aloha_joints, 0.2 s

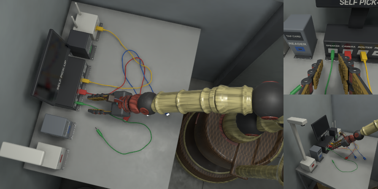R joints -14 -20 48 101 34 -2 147, 650 149 95, 77 17 -61, 22 -97 1, 37. Torso joints 28. Camera 393 317 1491, 6 -19 -98, -94 -33 0
[-0.243, -0.341, 0.839, 1.758, 0.588, -0.034, 2.557, 0.28, 0.028]

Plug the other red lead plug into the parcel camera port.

[-0.187, -0.486, 0.930, 1.709, 0.608, 0.205, 2.405, 0.28, 0.028]
